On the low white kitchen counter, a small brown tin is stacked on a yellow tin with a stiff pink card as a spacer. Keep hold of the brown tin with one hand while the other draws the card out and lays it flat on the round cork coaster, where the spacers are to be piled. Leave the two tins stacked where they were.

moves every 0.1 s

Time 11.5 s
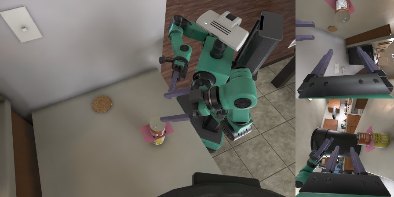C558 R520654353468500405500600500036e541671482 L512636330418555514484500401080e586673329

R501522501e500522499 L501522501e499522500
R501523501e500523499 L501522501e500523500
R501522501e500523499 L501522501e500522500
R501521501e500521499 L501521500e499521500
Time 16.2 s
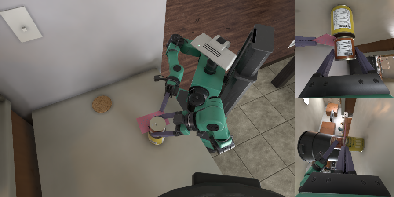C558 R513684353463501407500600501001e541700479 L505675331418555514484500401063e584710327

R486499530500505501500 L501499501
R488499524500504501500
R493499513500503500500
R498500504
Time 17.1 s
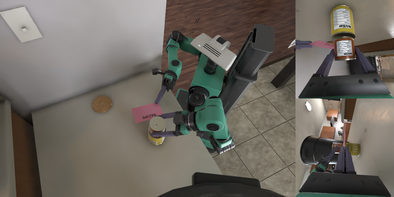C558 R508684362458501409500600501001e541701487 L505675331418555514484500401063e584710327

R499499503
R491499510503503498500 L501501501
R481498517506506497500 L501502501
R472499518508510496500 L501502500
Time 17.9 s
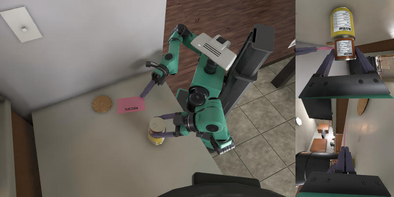C558 R489685372439519423512598514001e547688488 L505677331417555514484500401063e585712327

R466507512505515496500
R465509512505516495500
R465510512504516495500
R466512511503516496500
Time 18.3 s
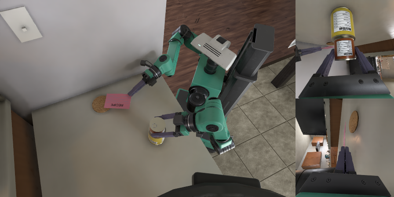C558 R474689377425528440522596517001e548685480 L505677331417555514484500401063e585712327

R468513510503515497500
R476512507502511498500
R485509505500507500500
R494504502
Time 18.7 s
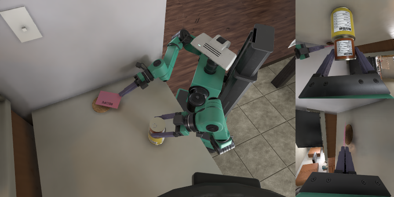C558 R463694380418532453528595516001e547687473 L505677331418555514484500401063e585712327

R499501501500501500500
hold
R501499500
hold
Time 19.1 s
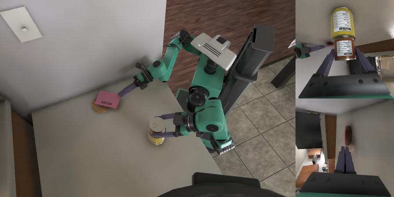C558 R463695380417532454528595515001e547687473 L505677331417555514484500401063e585712327

R501501500e502498499
R501503500500500500515
hold
hold
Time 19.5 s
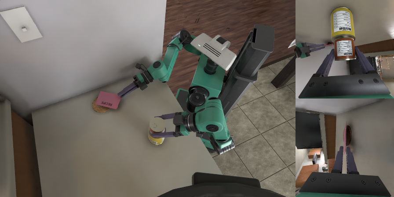C558 R463696380417532454528595515016e548687473 L505677331418555514484500401063e585712327

hold
R501502501
R503507502502500497500
R505511503503500495500
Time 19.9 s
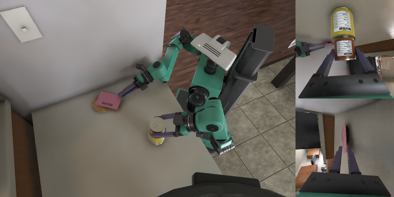C558 R463698380418535455531594517016e547687473 L505677331418555514484500401063e585712327

R509509504504500493500
R513506505504500493500
R519502506503500495500
R522497508502500497524
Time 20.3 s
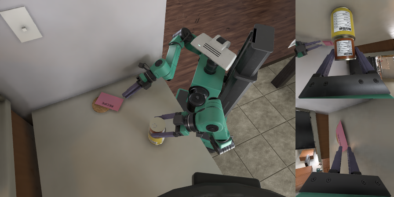C558 R470700382421544456538590521016e549685475 L505677331417555514484500401063e585712327

R524489507
R524481504500500499540 L501502501500500499517
R522476502500500500540e512486503
R518476501500500500524
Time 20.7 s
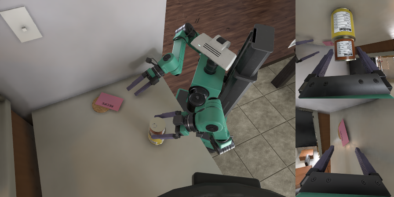C558 R479692384422545457539590522080e553680478 L505678331418555514484500401080e585712327

R510485500
hold
hold
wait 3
R501498501 L500498501
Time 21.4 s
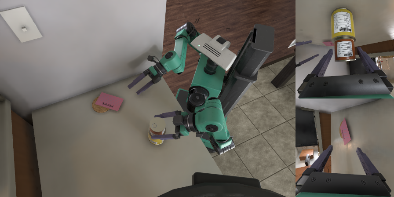C558 R480690384422545457539589522080e554678478 L505678331418556514484500401080e585712327

R501494501e500494499 L500494501e502495500
R501487501e500486499 L501487500e502488500
R501480500e500480499 L502480500e501481500
R501474500e500478498 L501474501e499476500
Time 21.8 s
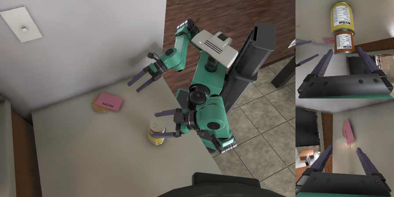C558 R480684384422545457539589521080e554673478 L505671331418556514484500401080e585707327

R501472501e500478497 L501471501e498474500
R501475501e500479498 L501475501e499477500
R501479500e500479499 L501479500e500481500
R501479500e500479499 L500479500e500481500
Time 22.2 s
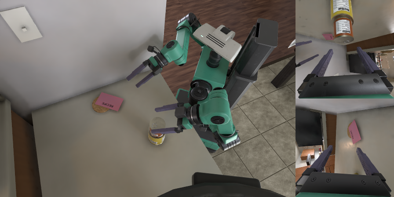C558 R481673384422545457539589522080e554664478 L505661331418556514484500401080e585696327

R501479501e500479499 L501478501e500480500
R501480501e500480499 L501479501e501481500
R501481501e499481499 L501480501e501482500
R501482501e499481500 L501482501e501483500
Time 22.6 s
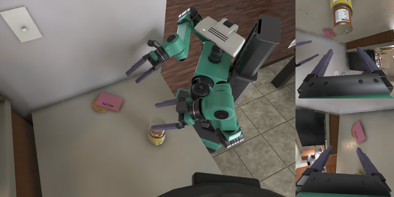C558 R481665384422545457539589522080e554655478 L505653331418556514484500401080e585688327

R501487501e499482501 L501487501e502488500
Le503495500
hold
hold
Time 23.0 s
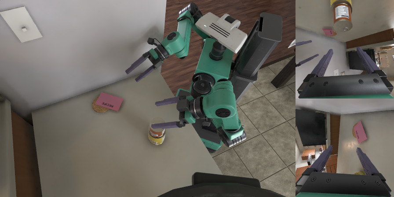C558 R481663384422545457539589522080e554650479 L505651331418555514484500401080e586684327

hold
hold
R505502500500499501500 L496500505500496497500
R509507499500498502500 L490502511500492494500
R512511500500497502500 L486504517500489491500
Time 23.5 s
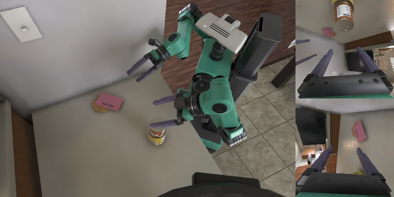C558 R482664383422544456538590522080e554650480 L503651333420559509490501401080e585681327

R514514500499496502500 L484507521500488489500
R514514499499495502500 L483509523501487489500
R514514499499495502500 L482510525501487489500e485472506
R515513500500495502500 L481512527502488489500e478474505
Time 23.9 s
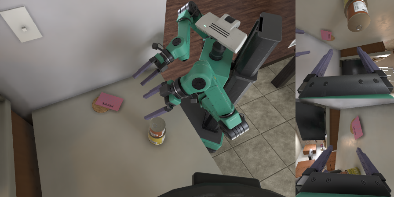C558 R488670383423541450533591523080e553652485 L495655343431572495509502400080e582669330

R515514500500495502500 L480514529502488489460e478471509
R515513500499495503500 L480516531502488489460
R516513500499494503500 L481517533503488488460e473470515
R516513500499494503500 L481520534503488488467e468475515
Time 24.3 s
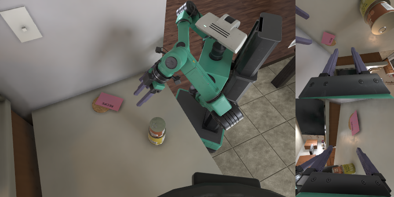C558 R494676383426537444528593525080e552655490 L486662356446583486528501404040e572656336

R515511500499494503500 L480523534504489488500e467477518
R512508501500495503500 L481525534505489488500e464482518
R509506501500496502500 L482527535505489488500e460488516
R506503501 L483531533506490488500e461493515
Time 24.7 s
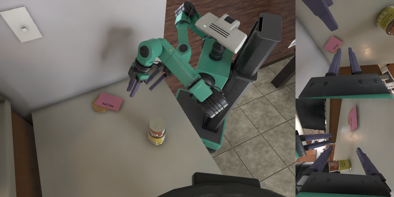C558 R499681383429534439522594526080e551658494 L478673370466592483544499410023e556647344

L485535531507490488500e466496515
L489538526508491489500e468504509
L493539521508492489500e472509504
L497533513508494491500
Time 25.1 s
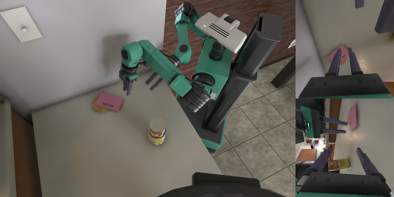C558 R500681383429534438522594526080e551658494 L473690382485598489556499417023e542648349

L500523507506496494500
L502511503503498497500
L502503501
hold
